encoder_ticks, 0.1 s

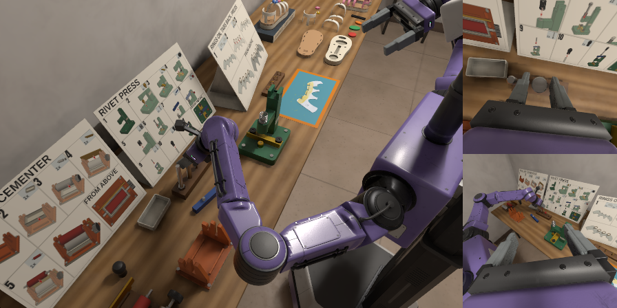R joints 149 71 100 129 111 73 -3, 290 -88 1206, 48 74 -46, 86 -51 6, 94. L joints 109 70 76 110 43 84 34, 587 349 876, 57 14 -81, 25 -97 0, 42. Torso joints 584. Base. Camera 51 756 1649, 43 -50 -75, -75 -66 0
3740,2852,3189,3513,3314,2884,2019,94,3288,2845,2911,3302,2538,3002,2440,42,584,0,0,2048

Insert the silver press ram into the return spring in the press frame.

3739,2852,3189,3513,3314,2883,2019,94,3288,2844,2911,3303,2538,3002,2441,18,584,0,0,2048
